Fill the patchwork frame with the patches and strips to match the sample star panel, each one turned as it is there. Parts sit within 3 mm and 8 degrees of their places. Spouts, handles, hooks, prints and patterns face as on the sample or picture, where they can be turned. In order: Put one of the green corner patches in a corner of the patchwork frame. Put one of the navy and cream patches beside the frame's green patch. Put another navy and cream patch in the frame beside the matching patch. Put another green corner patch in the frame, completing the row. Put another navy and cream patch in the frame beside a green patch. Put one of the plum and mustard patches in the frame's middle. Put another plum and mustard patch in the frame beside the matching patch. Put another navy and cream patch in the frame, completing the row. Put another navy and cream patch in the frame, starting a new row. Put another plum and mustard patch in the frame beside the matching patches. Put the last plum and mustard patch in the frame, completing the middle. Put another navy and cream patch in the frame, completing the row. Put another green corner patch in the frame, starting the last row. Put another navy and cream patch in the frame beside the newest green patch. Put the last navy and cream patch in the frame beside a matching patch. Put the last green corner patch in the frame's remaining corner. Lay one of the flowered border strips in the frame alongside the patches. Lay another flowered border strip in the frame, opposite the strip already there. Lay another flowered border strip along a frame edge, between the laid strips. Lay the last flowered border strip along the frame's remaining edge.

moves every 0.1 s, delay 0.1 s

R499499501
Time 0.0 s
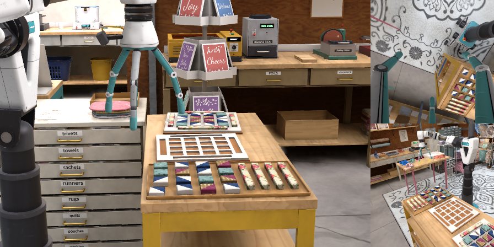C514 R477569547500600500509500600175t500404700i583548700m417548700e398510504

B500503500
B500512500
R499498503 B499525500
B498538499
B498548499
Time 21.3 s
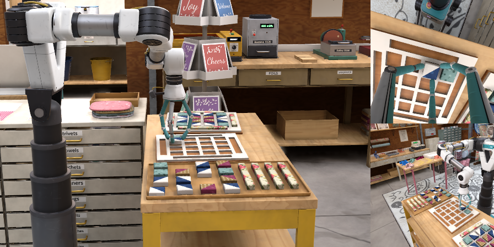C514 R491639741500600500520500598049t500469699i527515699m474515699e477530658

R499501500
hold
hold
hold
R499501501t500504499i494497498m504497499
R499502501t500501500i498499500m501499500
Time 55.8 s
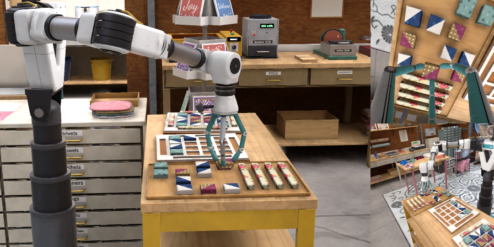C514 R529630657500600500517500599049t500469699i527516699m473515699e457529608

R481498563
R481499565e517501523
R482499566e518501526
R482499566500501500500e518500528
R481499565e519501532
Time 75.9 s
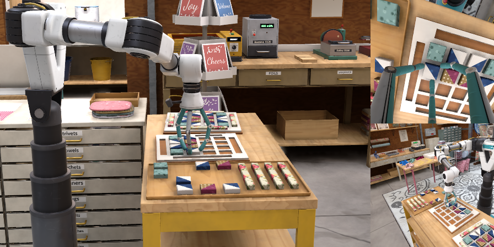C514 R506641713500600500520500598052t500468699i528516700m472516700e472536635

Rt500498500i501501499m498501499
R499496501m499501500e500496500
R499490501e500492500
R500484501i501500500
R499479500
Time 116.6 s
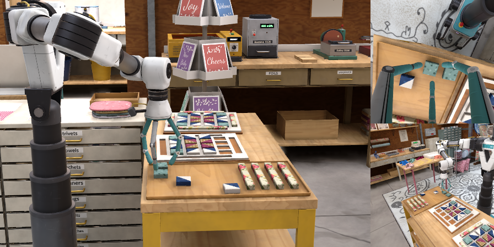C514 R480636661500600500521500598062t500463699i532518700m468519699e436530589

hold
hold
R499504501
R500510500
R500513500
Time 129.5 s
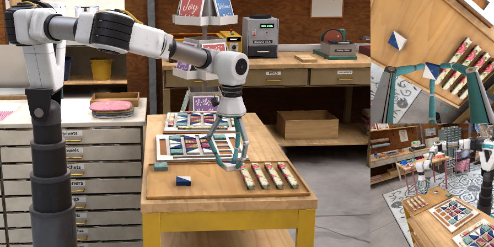C514 R535630649500600500599500517049t500470699i527516699m474515699e458530609

R499499571500477500500
R499498570500477500500
R499499570500477500500
R499499569500477500500e522503540
R498499569500477500500e521503542
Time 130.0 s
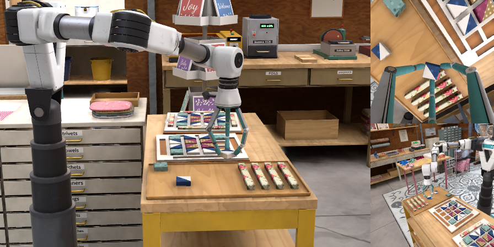C514 R534630679500600500587500550049t500470699i527516699m474515699e468530625

R498499569501477500500e520504544
R498499569501477500500e518505546
R498499569501477500500
R499498570500478499500
R499499570500478499500
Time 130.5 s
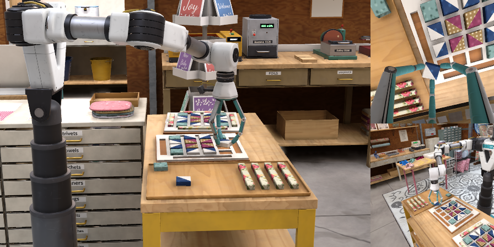C514 R534630709499600500564500577049t500470699i527516699m474515699e475532646

R499500569500477499500e510509556
R498502565500477500500e507507557
R498504559500477500500
R499507545500479499500
R499509532500481499500
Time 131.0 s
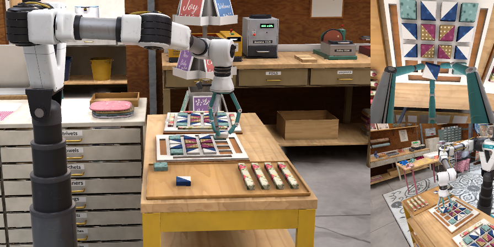C514 R533631737499600500534501594049t500470699i527516699m474515699e478536669

R499510517500487499500
R499510508
R499510502
R499509501501499500500
R499507501
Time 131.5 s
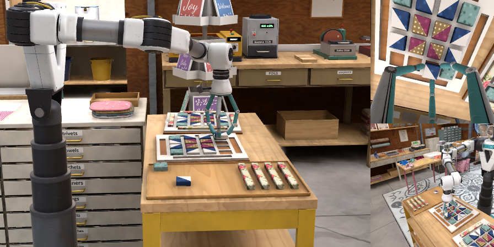C514 R533636743500600500520500598049t500470699i527516699m474515699e477539674

R499505501
hold
hold
hold
R499502500499501500500t500504500m508497498
R500505500
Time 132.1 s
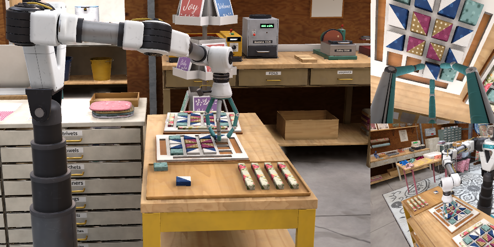C514 R533638743500600500520500598049t500470699i527516699m474515699e477540674

R500506500
R500504501
R499502500
R498501500
hold
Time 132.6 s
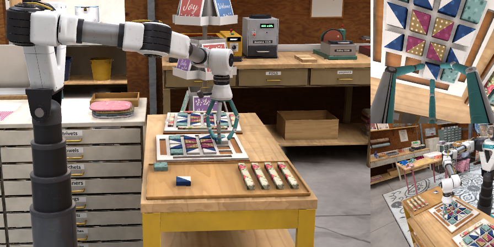C514 R533640743500600500520500598049t500469699i528515699m474515699e477542675

hold
hold
R499501501t500502499i496498499m504499499
R499502501t500499500i500500501m501500500
R499502501i501500500m499500500
Rt500498500i501501500m499501500
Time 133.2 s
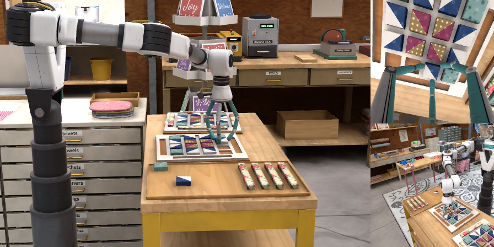C514 R533641743500600500520500598051t500468699i529516700m474516699e477542675

Rt500498500i501501499m498501500
R499496501
R499491501t500499500
R499484501
R498478499m499501500e502486496
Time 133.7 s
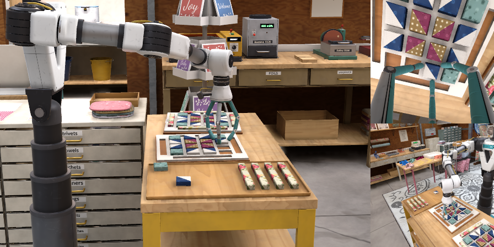C514 R533640743500600500520500598055t500466699i530517699m472517699e477541674

R497475496t500497500i502502500m496502500e502483492
R494478486
R489483475500501500500
R484489459t500499500
R480492448e495487442
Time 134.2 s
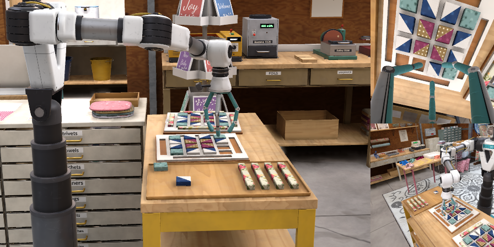C514 R531631737500600500521500598061t500463699i532519699m468518699e477534663

R477495441
R476497439
R475499439500501501500
R476499439e480493441
R476499440e478493445
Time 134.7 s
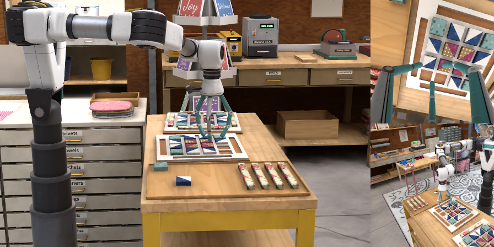C514 R522630711501600500522500598061t500463699i532519699m468518699e472530635

R476499440e475493447
R476499440499501500500e471495447
R476499439e467496447
R476499439e465498450
R476499439500501501500e462497452
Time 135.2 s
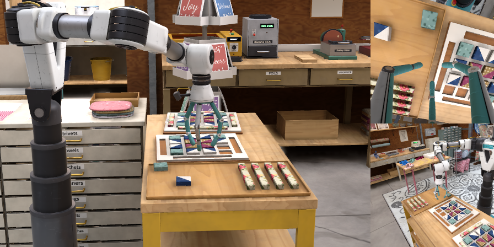C514 R512630684501600500523500597061t500463699i532519699m468518699e459528611

R477498439
R476500439
R477503441
R478505444499501500500
R481508454e467503475
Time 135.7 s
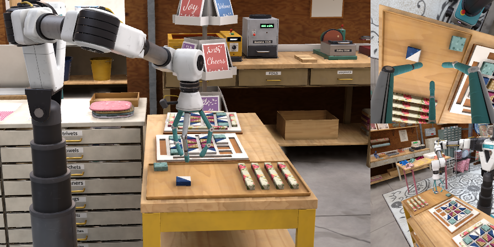C514 R503631657500600501524499597061t500463699i532519699m468518699e441528592

R486510466
R492511481
R496510492
R498508498
R499505501
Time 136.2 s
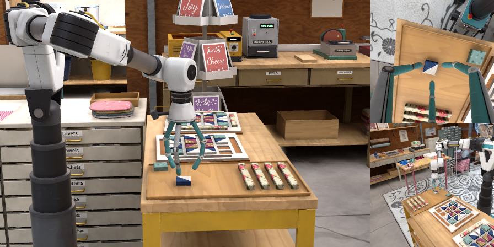C514 R498635645500600500525500597061t500463699i532519699m468518699e435529588

hold
hold
hold
R499505501
R500510501
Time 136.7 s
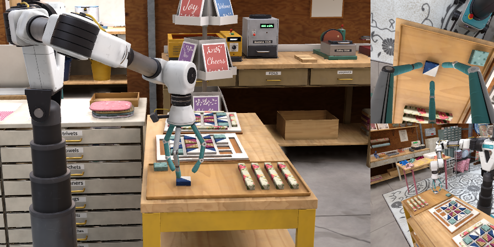C514 R498637645500600500525500597061t500463699i532519699m468518699e435530588

R500513501
R500512501
R499508500
R499505500t500502500i499499500m502499500
R499501501t500505500i497498500m504498500
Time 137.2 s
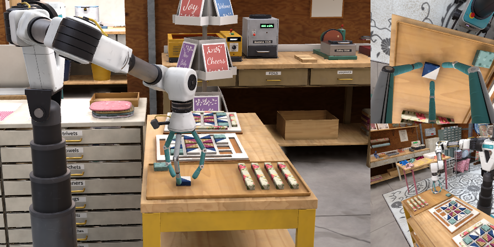C514 R499642645500600500525500597061t500463699i532519699m468518699e436532589

hold
Rt500505500i497498500m504498500
Rt500504500i497498500m504498500
R499498501i497498500
R499496501i498499500m502499500
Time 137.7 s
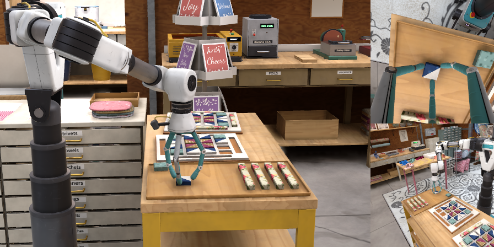C514 R499642645500600500525500597051t500470700i528516699m473516699e436532589

R499490501t500505499i493496499m506496499
R499483501
R499476502t500506499m507495499
R501473504e497487498
R504476513
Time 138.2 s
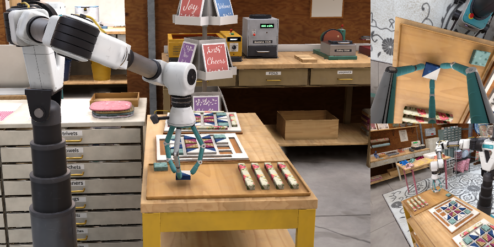C514 R499635645500600500525500597049t500471699i527516699m473515700e435530588

R509481522m508496498
R514488537500499501500
R520492549
R524495559e543499537
R526497563500499500500e544500541
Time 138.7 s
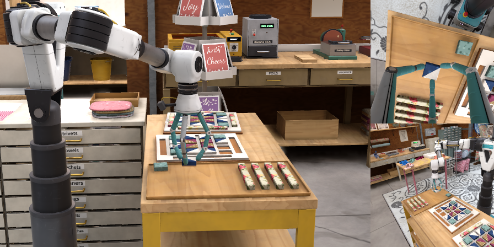C514 R505630661499600500524500597049t500471699i528516699m474516700e447527597

R527498565e544501547
R526500565500499499500e541504549
R528498565500499499500e537504550
R526500565e534506552
R527499565e530507553
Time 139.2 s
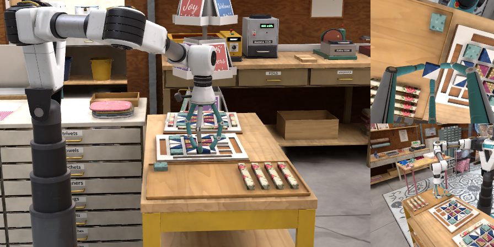C514 R517630689500600499522501597049t500471699i528516699m474516700e465528620

R527498565500499499500e528508557
R526499565e525508560
R526500564e521510561
R525502560501499500500t500505499i492496498m507497498e517512560
R522505555e513513558
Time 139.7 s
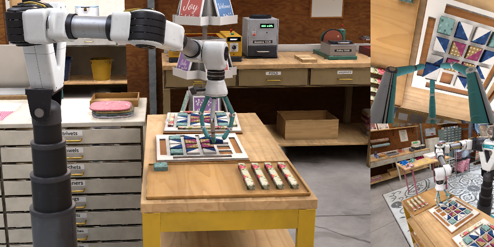C514 R529630717499600499521501598049t500471699i528516699m474516699e475532647

R517507543500499499500
R512508530500499499500
R506510516
R502511507
R500510502
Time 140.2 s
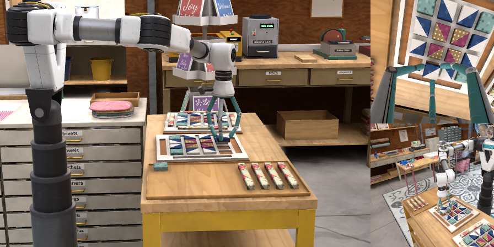C514 R534635729499600500520500598049t500471699i527516699m473516699e477536661

R499509501500500499500
R499507501
R499505501
hold
hold
